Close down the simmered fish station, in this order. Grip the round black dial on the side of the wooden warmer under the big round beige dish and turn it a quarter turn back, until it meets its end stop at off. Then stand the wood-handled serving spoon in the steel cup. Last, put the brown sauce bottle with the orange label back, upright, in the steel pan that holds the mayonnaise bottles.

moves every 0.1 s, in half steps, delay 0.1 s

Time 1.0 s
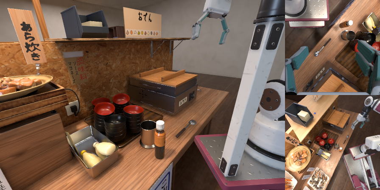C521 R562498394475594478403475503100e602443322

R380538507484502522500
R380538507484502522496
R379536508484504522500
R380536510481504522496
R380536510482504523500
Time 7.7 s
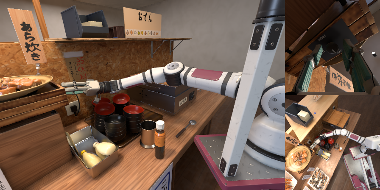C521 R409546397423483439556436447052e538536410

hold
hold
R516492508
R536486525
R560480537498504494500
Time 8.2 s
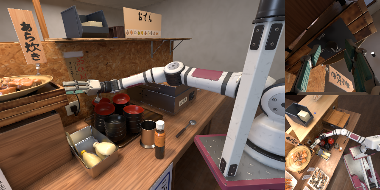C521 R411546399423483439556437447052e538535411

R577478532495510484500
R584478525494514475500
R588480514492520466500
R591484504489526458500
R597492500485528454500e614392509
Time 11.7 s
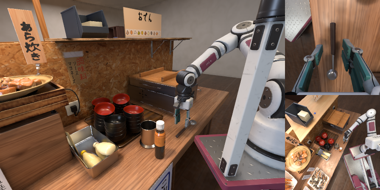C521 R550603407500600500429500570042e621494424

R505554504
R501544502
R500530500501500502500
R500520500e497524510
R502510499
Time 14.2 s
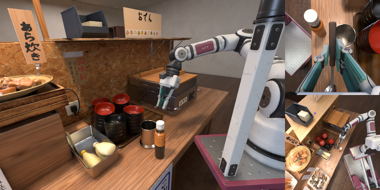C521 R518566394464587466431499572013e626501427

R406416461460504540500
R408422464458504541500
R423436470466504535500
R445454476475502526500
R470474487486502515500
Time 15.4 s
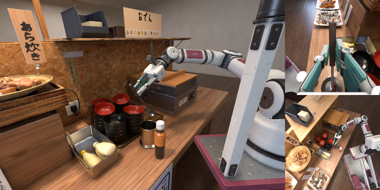C521 R493545385436550443433500575013e617525435

hold
hold
R498520494
R494546489
R494568489498500501500
R498580494
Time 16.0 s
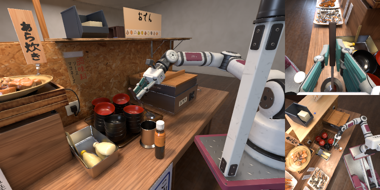C521 R492551383436550442433500574013e616527436

R503588498
R506584501
R507570502
R506554501
R503536500
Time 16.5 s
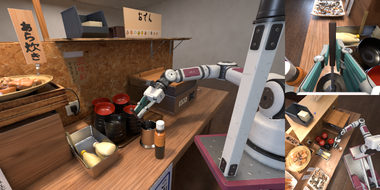C521 R492575383435550442433500575013e617542436

R500522500
R502510499
R502504499500500500533
R502500499
hold
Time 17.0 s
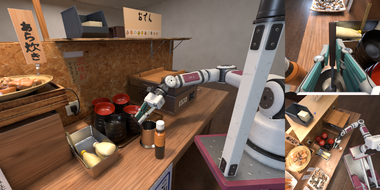C521 R492581383435550442433500575015e617544436

hold
hold
hold
R518476514
R536456528503494498510
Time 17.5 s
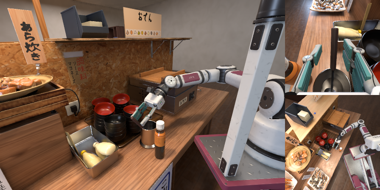C521 R492581384435550442433500575046e617545436

R549448526511478494500
R550448513517460492517
R543456498520450490500
R536472485522446489526
R540486477523444488500
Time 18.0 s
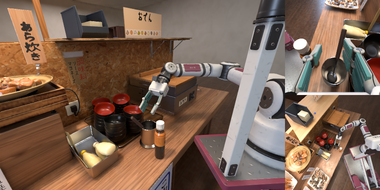C521 R503569388453559434417497556047e618539436

R546496475522446489521
R551506474517456490500
R548512477512468493500
R529508486506484495500
hold
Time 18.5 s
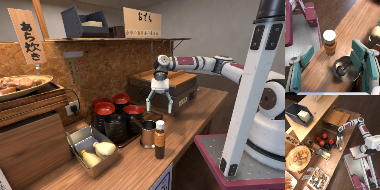C521 R515569382488574433401499517080e608531437

hold
R502498499500498500500
hold
hold
R498518484500500500497
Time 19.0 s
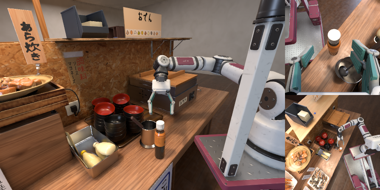C521 R516570382491574434401500514080e607531437

R496542471500500500494
R493562460
R492572456501502502496
R493568458
R496556465
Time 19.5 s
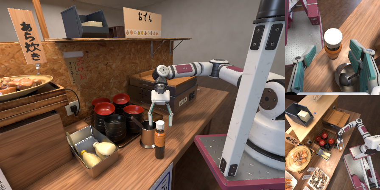C521 R514585373491574434401500514070e603539437

R499540476500500500500
R501524484
R500508493
R500500497501500502497
hold
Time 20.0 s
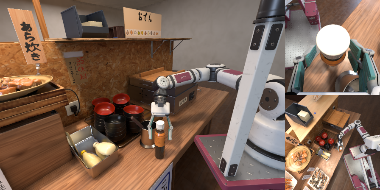C521 R514594368491574434401500514070e601542437

R502496499500500500460
R502496499500500500460
R502496499500500500460
R502498499500500500490
R502498499500500500490
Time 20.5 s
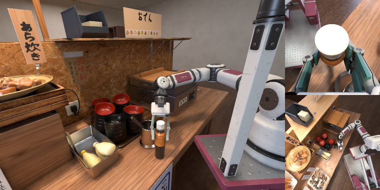C521 R514594368490574434401500514046e602542437

R500498497500500500490
hold
hold
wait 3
R499466498500502500500e500488500
R491434494500506500500e497468500
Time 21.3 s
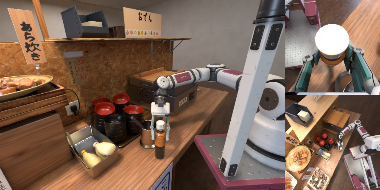C521 R514594368490574434401500514046e602542437

R464412485502520499500e486444498
R435408476500536500500
R413416470501548502500
R402428466501554502500
R395434466498558501500
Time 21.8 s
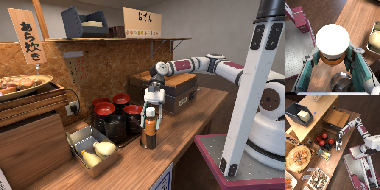C521 R501573364475575439407500538046e596526436

R394438472498560501500
R394446485501560502500
R392456496501562502500
R394472515501562502500
R393484530501562502500
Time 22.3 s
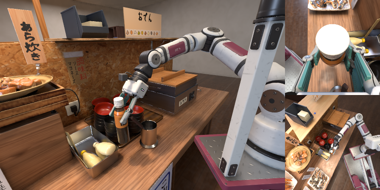C521 R472559359447575460440501580046e580494422

R393496548501562502500
R397504560501562502500
R401512572502560503500
R403518580504560502500e415494424
R408526587503558500500e414526449
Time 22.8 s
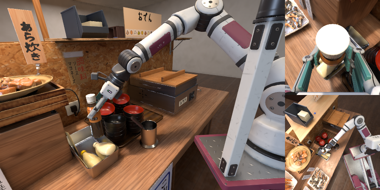C521 R443560372434575494491501600046e559474395

R418532587503552500500e419546468
R436528571504542502500
R456518551501530502500
R477508530501516502500
hold
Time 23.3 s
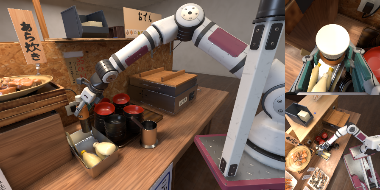C521 R423568391437575521533500595046e540484387

hold
hold
hold
hold
R503494500
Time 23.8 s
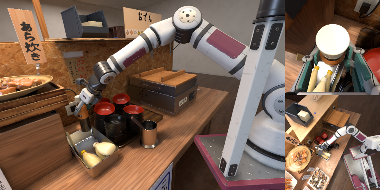C521 R422569393437574523535500594046e539485387

R504492502
hold
hold
hold
R496518495
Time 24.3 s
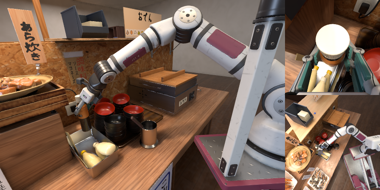C521 R423569393437574523535500594046e540485387

R491542494
R488564494
R492572496
R496572495
R502556499
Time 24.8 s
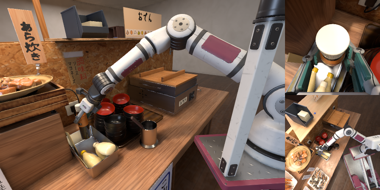C521 R420582392437574523535500594046e534492387

R503536498
R504520499
R502508499
R502510499499500498522
hold
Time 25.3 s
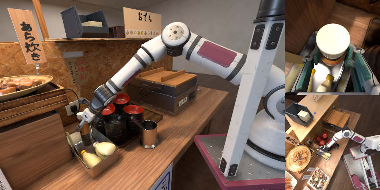C521 R420592392437574524535500594046e531497387

hold
hold
hold
hold
hold
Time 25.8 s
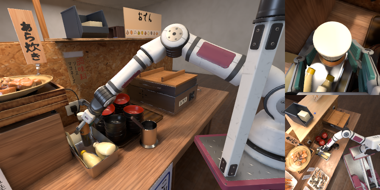C521 R420593392437575523535500594068e530498387

hold
R502496496
hold
hold
hold
R521472492
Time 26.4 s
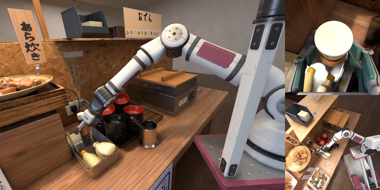C521 R420594392437575523535500594068e530498387

R544446485501500502510
R563422480
R577412480500500500529
R581404482
R580406487500500497531
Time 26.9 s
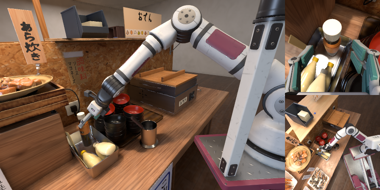C521 R432579388437574523535500594089e541482386

R567424490
R548446491
R525470494
hold
R503496500
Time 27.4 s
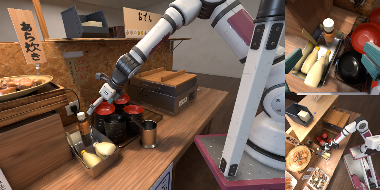C521 R447562385437574523534500594120e556465380

hold
hold
hold
hold
hold
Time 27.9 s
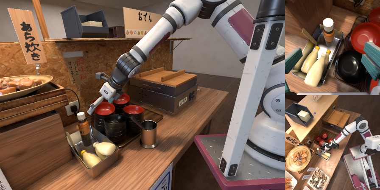C521 R447562386437574523534500594120e556465380

hold
hold
hold
hold
hold
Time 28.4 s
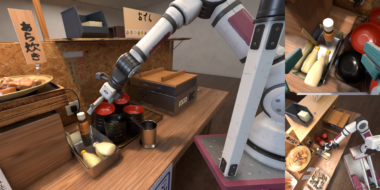C521 R447562386437574523535500594120e556465380

done
